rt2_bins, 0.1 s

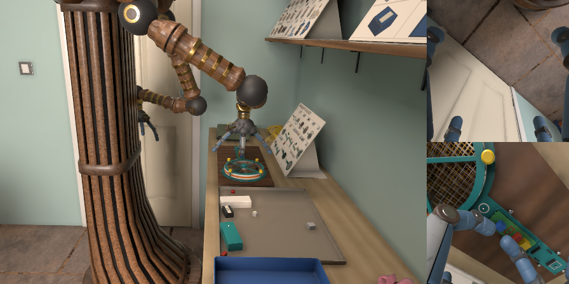R 480 150 55, 0 0 -100, 4 100 0, 17, tips 0 -18 162, 138 0 164, 0 19 163, -138 0 164. L -117 520 0, 0 0 -100, 0 -100 0, 195, tips 0 110 179, 110 0 179, 0 -110 179, -110 0 179. Base. Camera 337 -1375 611, 0 95 -31, 100 1 2

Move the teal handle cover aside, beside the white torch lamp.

0 126 112 133 128 128 119 224 128 123 128 129 128 127 128 132 129 128 128 127 128 128 128 128 128 128 0 128 128 128 128 128 128 128 128 128 128 128 128 128 128 128
